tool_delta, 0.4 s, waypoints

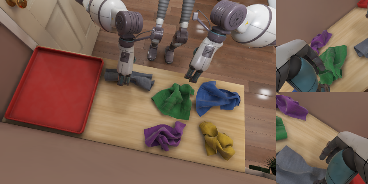R -29 698 300, 0 100 0, -26 0 -97, 60, tips 21 18 153, 30 98 155, 6 98 155. L 260 631 297, 1 100 0, 32 0 95, 38, tips 21 -29 153, 30 -87 155, 6 -87 155. Base. Camera 765, 3 96 29, 100 -3 0

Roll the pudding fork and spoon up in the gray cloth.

R494501489500500500501t500500500i500500500m500500500 L500500500t500500500i500500500m500500500
